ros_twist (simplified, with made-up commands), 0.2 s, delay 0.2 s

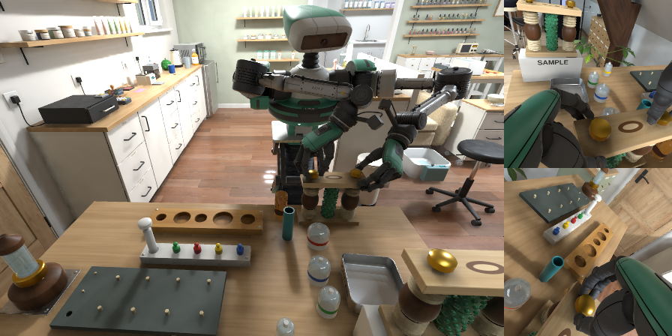R 534 -51 171, 1 0 -100, 17 -99 0, 24, tips 15 26 124, 24 64 126, 5 67 126, -10 42 56, -22 42 51. L 535 75 152, -1 -71 -71, -100 1 0, 52, tips 15 -12 125, 24 -80 125, 7 -80 126, -10 -43 56, -22 -42 51. Base. Camera 1111 -194 530, -86 -4 -51, -3 100 -2

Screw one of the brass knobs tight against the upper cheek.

right_twist: {linear: {x: 0.000, y: 0.001, z: 0.008}, angular: {x: -0.01, y: 0.00, z: 1.83}}
right_gripper: {position: 0.039}
right_thumb: {thumb_x: 0.000, thumb_y: -0.028, thumb_z: 0.000}
right_index: {index_x: -0.005, index_y: 0.047, index_z: -0.004}
right_middle: {middle_x: 0.005, middle_y: 0.031, middle_z: -0.004}
right_ring: {ring_x: 0.001, ring_y: 0.003, ring_z: 0.014}
right_little: {little_x: -0.002, little_y: 0.000, little_z: 0.005}
left_twist: {linear: {x: 0.000, y: 0.000, z: 0.000}, angular: {x: 0.00, y: 0.00, z: 0.00}}
left_gripper: {position: 0.037}
left_thumb: {thumb_x: 0.000, thumb_y: 0.000, thumb_z: 0.000}
left_index: {index_x: 0.000, index_y: 0.000, index_z: 0.000}
left_middle: {middle_x: 0.000, middle_y: 0.000, middle_z: 0.000}
left_ring: {ring_x: 0.000, ring_y: 0.000, ring_z: 0.000}
left_little: {little_x: 0.000, little_y: 0.000, little_z: 0.000}
cmd_vel: {linear: {x: 0.000, y: 0.000}, angular: {z: 0.00}}
